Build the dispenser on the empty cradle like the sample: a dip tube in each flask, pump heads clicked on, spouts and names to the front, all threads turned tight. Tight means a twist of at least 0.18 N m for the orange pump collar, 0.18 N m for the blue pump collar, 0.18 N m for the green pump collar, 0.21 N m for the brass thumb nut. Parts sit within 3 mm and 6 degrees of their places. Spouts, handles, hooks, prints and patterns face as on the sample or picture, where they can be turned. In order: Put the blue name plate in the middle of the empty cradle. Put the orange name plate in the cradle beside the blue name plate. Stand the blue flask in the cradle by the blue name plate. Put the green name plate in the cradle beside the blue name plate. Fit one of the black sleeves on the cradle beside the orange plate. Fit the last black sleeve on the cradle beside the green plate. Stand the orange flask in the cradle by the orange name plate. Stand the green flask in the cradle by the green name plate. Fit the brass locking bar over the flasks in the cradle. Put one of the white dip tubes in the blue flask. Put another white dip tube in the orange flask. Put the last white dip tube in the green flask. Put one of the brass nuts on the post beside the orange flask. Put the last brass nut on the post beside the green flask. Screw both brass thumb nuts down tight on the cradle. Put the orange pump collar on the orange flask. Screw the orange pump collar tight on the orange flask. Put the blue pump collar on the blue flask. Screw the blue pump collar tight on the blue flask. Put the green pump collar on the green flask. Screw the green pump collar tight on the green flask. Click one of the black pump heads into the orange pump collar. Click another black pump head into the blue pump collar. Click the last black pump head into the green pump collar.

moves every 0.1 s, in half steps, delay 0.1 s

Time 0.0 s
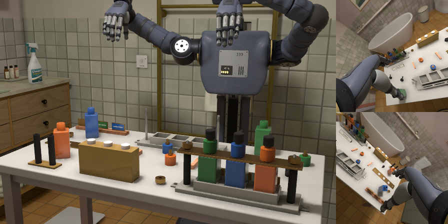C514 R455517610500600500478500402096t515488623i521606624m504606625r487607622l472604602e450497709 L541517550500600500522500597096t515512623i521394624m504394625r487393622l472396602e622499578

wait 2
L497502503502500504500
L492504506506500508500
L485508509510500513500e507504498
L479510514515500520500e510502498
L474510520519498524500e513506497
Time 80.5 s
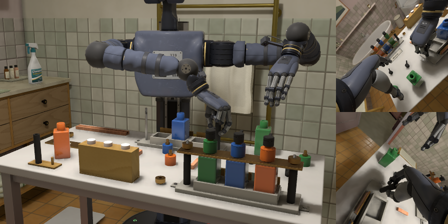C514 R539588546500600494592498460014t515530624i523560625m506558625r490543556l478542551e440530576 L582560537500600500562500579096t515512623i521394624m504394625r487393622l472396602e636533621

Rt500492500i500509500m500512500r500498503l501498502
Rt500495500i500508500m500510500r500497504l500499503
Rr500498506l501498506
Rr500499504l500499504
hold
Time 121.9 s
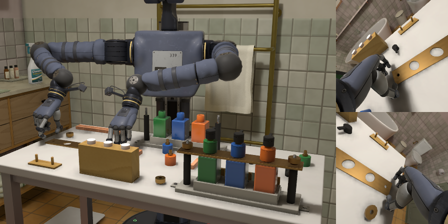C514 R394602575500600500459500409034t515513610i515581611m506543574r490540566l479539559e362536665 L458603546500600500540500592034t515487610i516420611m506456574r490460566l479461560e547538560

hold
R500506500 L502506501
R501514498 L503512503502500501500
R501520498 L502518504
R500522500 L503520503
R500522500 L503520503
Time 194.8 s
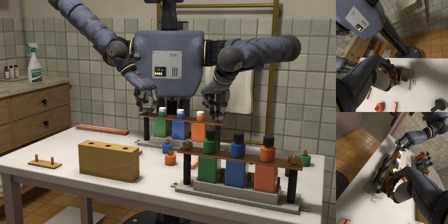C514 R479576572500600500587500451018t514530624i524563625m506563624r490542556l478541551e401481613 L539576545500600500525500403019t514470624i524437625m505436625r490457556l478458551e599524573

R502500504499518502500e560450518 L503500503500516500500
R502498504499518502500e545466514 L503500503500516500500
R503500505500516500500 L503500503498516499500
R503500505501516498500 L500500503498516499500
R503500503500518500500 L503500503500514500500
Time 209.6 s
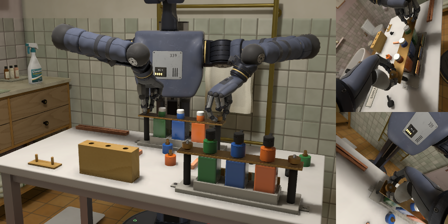C514 R480576572500600499540501591018t513528624i524562625m506561625r490541558l479541552e409516586 L540576545500600500597500526018t515469624i524435625m505436625r490459557l478459551e626524600

R497500503500598497500l500501499 L499500502500594500500r499499499
R497500503498600499500e432474558 L500498503500596500500t501482494i498511497r500498499
R497500503500602500500m499489495r499502499 L500498503500596500500
R499500504500602500500e462442559 L499500504498594499500r500499500
R499500504498596499500 L499500504498590499500
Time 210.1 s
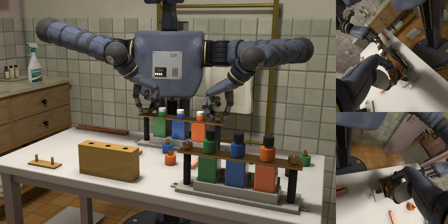C514 R480576571500600500598500522018t513529624i524562625m506561625r490542556l478542551e392510600 L539576545500600500581500442019t515469624i524435625m505436625r490457555l478458551e614526585

R501500506498588499500e519394549 L502498504501584498500t503479493e441494452
R501500506500576500500 L502498504501572498500t503475491i498512496m500510496e446488461
R501500506500550500500 L502498504498548499500t504472489i498513495m500511495
R501500506499526502500t507526490i497485494 L503498503498526499500
R501500506499516502500 L502498504498516499500
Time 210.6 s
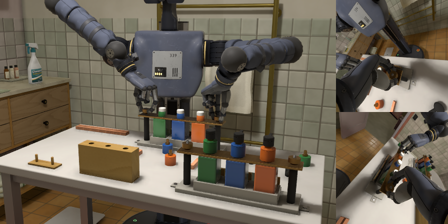C514 R480576572501600500590499457018t513529624i524562625m505561625r490543556l478542551e398485612 L539576545499600500532500405018t515470624i524436625m505437625r490457556l478458551e601525574

R501500506499514502500 L502498504498514499500
R501500506499514502500 L503498503498514499500
R501500506499514502500e547462512 L503498503498512499500
R501500506500514503500e532476508 L503498505498512499500
R501500506502514501500e519488505 L502498504500514497500
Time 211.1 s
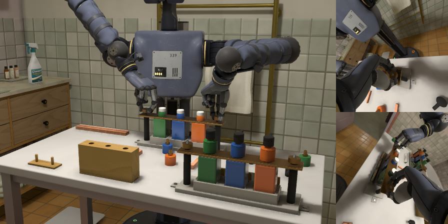C514 R480576571500600500583499445018t514529624i523563625m505561625r490543556l478542551e410473615 L539576545500600500519500402018t515469624i524436625m505437625r490457556l478458551e598525572

R502500507500514500500e499500502 L503498503500514500500
R502500507499514502500 L505498504500514500500
R502500507499514502500 L503498505498514499500
R502500507500516500500 L502498504498514499500e493492496
R502500507500520500500 L505498504498524499500
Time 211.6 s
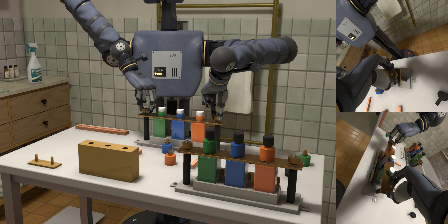C514 R480576572501600500575500434018t514529623i523563625m505561625r490543556l478542551e407475615 L539577545500600500505500400018t515469624i524436625m505437624r490457556l478458551e596525571

R503500505499534502500 L503498505498554499500e468464489
R503500505499540502500t507525491i497483494e476540478 L502498504498576499500e455438489
R503498505500526500500 L503498503498570499500e461446494
L505498504498552499500e473460499
R503500505 L505498504498528499500
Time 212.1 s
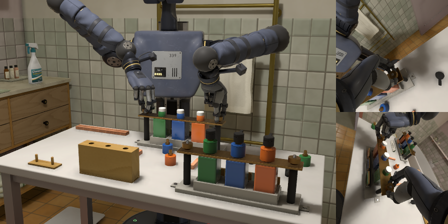C514 R479576572501600500555500417018t515529624i523563626m505561624r490543556l478542551e401483611 L539577545500600500455500411018t516469624i524436625m505437624r490457556l478458551e587516568

Lt502472489m501510496
L506498502
hold
Rt503517495i499488496m501493497 Lt501481494i498509498m500507498
Rt501504499i500497499m500498499e494510495 Lt501496499i499502499m500502499
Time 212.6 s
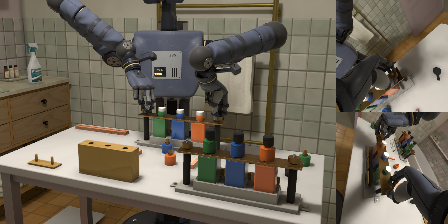C514 R479576571501600500555500417018t515529624i523563626m505561624r490543556l478542551e401483611 L539577545500600500448500415018t515469624i524436625m506437625r490457556l478458551e585513568

R503500505499498502500t500499500i500501500m500501500 L506498502498496499500t501501500i500499500m499499500
R503500505499494502500t500498500i499503500m500502500e488516496 L506500502498492499500t501502500i500497500m500498500
R503500505499486502500t500497500i499503500m500503500e480522496 L504500501500484500500t501502500i500496500m500497500
R502500504502466501500t500495500i499505500m500506500r500499501l500500501e472530500 L502500501500466500500t501505500i500494500m500494500r500501501l500500501
R502500504502450501500t500495500i500507500m501509500r500498504l500498504e465536502 L502500501500450500500t501506499i500496500m500494500r500502504l500502504
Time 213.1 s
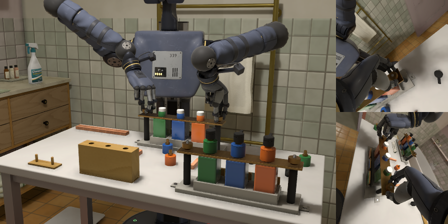C514 R480576572500600500561500421025t515526624i523567626m505565625r490543556l478542551e398487610 L539576546500600500456500410026t515474625i524432625m506434625r490457556l478458551e586513569

R502500501499446502500i501505500m501508500l500499503e467536502 L502500501500444500500l500501503
R501500498497446500500m501504500r500499507l501498505e465552495 L500500500499442502500t500502500i500499500m501498500r500502506l501501504
R501500498498444499500i501500500r500499505l501500503e459578487 L500500500499442502500r500500504
R498500499500438500500t500500501r500500504l500500503e457604480 L500500500500436500500r500500504l501502504
R497500500500430500500r500500502l500500502e472620472 L500500500500428500500r500499503
